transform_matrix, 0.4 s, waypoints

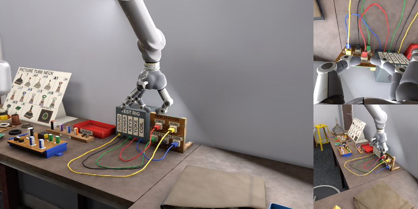R 692 -71 174, 12 4 -99, -26 97 1, 23, tips 0 -25 158, 30 123 158, 0 22 160, -30 121 160. Base. Camera -124 -789 465, 74 63 -23, 66 -75 3
matrix: -0.958 -0.259 0.124 0.692 -0.256 0.966 0.043 -0.071 -0.131 0.009 -0.991 0.174; gripper: 0.023; thumb: 0.000 -0.025 0.158; index: 0.030 0.123 0.158; middle: 0.000 0.022 0.160; ring: -0.030 0.121 0.160
base: 0.000 0.000 0.000

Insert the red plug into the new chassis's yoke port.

matrix: -0.959 -0.259 0.118 0.689 -0.255 0.966 0.044 -0.072 -0.125 0.012 -0.992 0.193; gripper: 0.022; thumb: 0.000 -0.024 0.158; ring: -0.030 0.125 0.157
